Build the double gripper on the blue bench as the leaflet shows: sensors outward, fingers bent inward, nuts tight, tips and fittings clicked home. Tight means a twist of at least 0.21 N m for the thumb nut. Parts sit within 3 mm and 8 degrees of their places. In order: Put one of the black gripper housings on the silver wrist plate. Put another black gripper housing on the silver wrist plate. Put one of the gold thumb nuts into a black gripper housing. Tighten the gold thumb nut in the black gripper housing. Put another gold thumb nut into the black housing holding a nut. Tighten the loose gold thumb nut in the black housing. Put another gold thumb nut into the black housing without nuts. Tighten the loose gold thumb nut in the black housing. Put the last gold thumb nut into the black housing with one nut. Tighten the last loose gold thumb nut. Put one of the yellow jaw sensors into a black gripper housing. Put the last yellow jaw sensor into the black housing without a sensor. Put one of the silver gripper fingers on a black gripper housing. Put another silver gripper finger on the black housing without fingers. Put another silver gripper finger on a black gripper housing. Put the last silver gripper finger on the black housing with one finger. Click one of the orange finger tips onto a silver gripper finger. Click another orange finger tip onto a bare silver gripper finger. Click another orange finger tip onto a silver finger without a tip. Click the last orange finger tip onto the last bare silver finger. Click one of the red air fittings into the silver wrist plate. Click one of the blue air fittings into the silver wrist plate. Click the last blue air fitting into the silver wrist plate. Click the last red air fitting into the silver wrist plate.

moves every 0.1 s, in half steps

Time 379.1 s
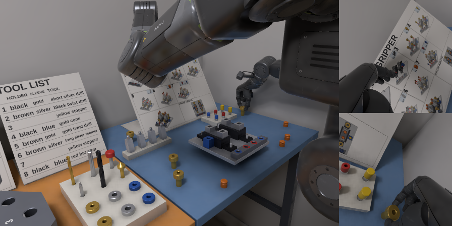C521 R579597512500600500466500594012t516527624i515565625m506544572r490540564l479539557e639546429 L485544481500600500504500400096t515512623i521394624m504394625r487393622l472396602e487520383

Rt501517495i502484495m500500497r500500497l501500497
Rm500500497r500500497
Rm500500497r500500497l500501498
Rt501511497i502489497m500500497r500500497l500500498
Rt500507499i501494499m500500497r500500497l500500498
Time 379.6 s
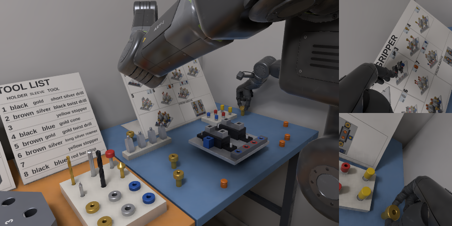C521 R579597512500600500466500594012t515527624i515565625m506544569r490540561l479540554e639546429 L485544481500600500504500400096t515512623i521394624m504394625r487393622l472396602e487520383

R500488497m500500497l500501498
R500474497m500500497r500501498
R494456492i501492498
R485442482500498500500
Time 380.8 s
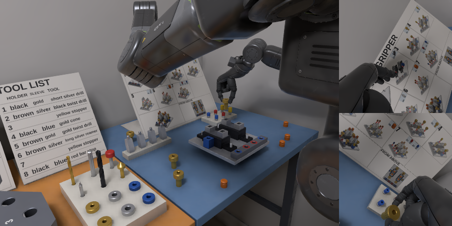C521 R551577482500600500432500573013t515527624i515565625m506545563r490543556l478542551e635548428 L485544481500600500504500400096t515512623i521394624m504394625r487393622l472396602e487520383

R446484423498426501500
R463486434498422501500
R483490449498422501500
R495492457498420501500
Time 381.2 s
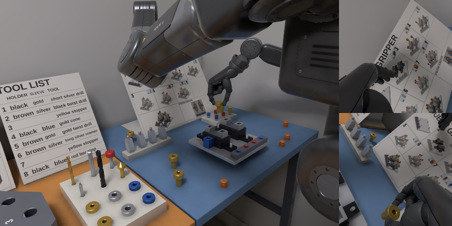C521 R543575469501600500405501531012t515528624i515565625m506545563r490543556l478542551e635545431 L485544481500600500504500400096t515512623i521394624m504394625r487393622l472396602e487520383

R501492463498420501500
R500494466498420501500
R500496469498420501500
R497498468498422501500
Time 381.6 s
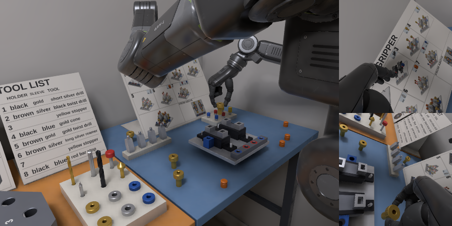C521 R543575463500600500401500484012t515528624i515565625m506545563r490543556l478542551e633540436 L485544481500600500504500400096t515512623i521394624m504394625r487393622l472396602e487520383

R493500467500424500500
R489502465500426500500
R487504469500436500500
R488506476500450500500
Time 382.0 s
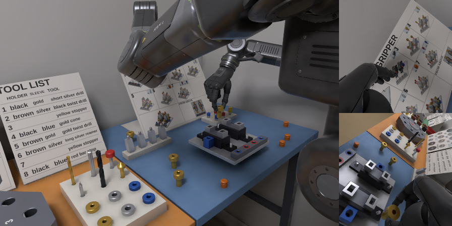C521 R541576456500600500425500434012t515528624i515565625m506545563r490543556l478542551e624537438 L485544481500600500504500400096t515512623i521394624m504394625r487393622l472396602e487520383

R492510484500468500500
R497516490
R499514496500496500500
R502508499
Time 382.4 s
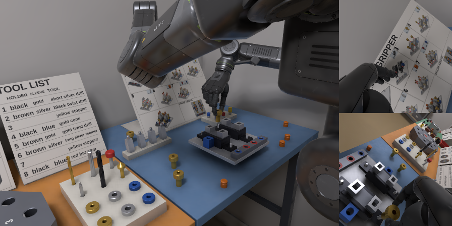C521 R540578454500600500435500424012t515528624i515565625m506545563r490543556l478542551e619536438 L485544481500600500504500400096t515512623i521394624m504394625r487393622l472396602e487521383

hold
R502498499
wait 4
R503498497
hold
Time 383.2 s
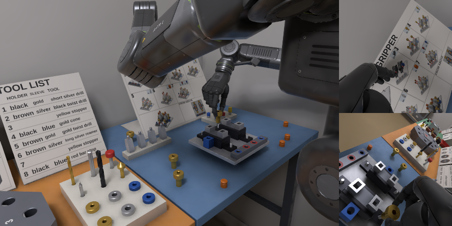C521 R540579454500600500435500424012t515528624i515565625m506545563r490543556l478542551e619536438 L485544481500600500504500400096t515512623i521394624m504394625r487393622l472396602e487520383

hold
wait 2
R502500499
R503504497500500503500
R503506497
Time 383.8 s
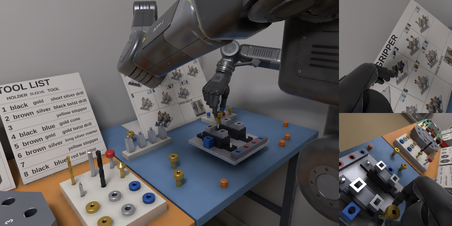C521 R540580454499600499435499424012t515528624i515565625m506545563r490543556l478542551e620537438 L485544481500600500504500400096t515512623i521394624m504394625r487393622l472396602e487520383

R503508497
R500508497
R500508497
R500508497
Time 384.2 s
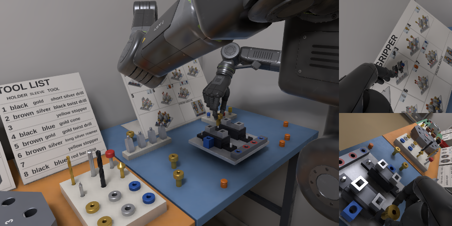C521 R541582454499600499435499424012t515528624i515565625m506545563r490543556l478542551e620537437 L485544481500600500504500400096t515512623i521394624m504394625r487393622l472396602e487520383

R500506497
R500504497
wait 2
Rt501509497i502491497m500500501r500500501l500500501
Rt500496500i500504500m500500502r500499502l500499502
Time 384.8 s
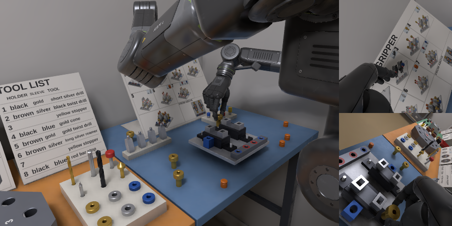C521 R540583454499600499435499424013t516528624i515565625m506545563r490543556l478542551e620538437 L485544481500600500504500400096t515512623i521394624m504394625r487393622l472396602e487520383

Rt498495500i501505500m500500503r500499502
Rt493497500i507503500m500500503r500499502l501499502
Rt487502500i513498500r500500502
Rt485507500i514493500m500500502l501500502
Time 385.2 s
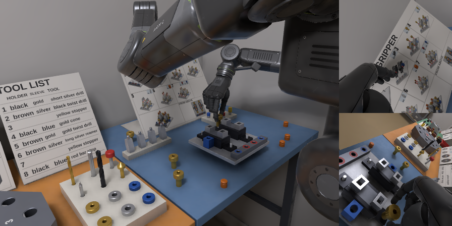C521 R540583454499600499435499424018t508524624i523569625m506545567r490542559l479540554e620538437 L485544481500600500504500400096t515512623i521394624m504394625r487393622l472396602e487520383

Rt490508500i509492500r500500501
Rt500511500i501490499r500500501
Rt509515499i494485496m500500501r500500501
Rt513517497i491482494l500500501
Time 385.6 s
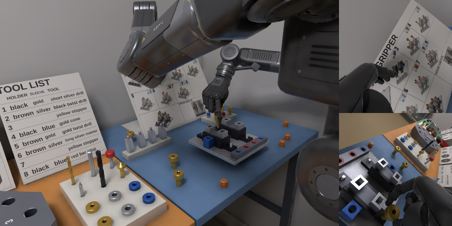C521 R540583454499600499435499424003t500534624i530559625m506545568r490542561l479540555e620538437 L484544481500600500504500400096t515512623i521394624m504394625r487393622l472396602e487520383

Rt515511499i493487496m500500501
Rt515510498i493487495r500500501
Rt516511497i493487494
Rt515513496m500500501
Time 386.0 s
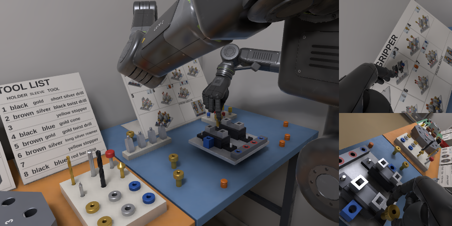C521 R540583454499600499435499424005t503532624i527560626m506545569r490542561l478540556e620538437 L485544481500600500504500400096t515512623i521394624m504394625r487393622l472396602e487521383

Rt515515495i493486493
Rt515516495
Rt514517494i495484493
Ri497483494
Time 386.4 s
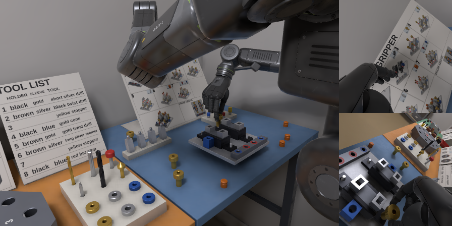C521 R540583454499600499435499424011t510528624i520564625m506545570r490542562l478540556e620538437 L485544481500600500504500400096t515512623i521394624m504394625r487393622l472396602e486521383

Rt511519494
Rt504499500i497502500
Rt503496500i499505500
Rt501496500i500505500
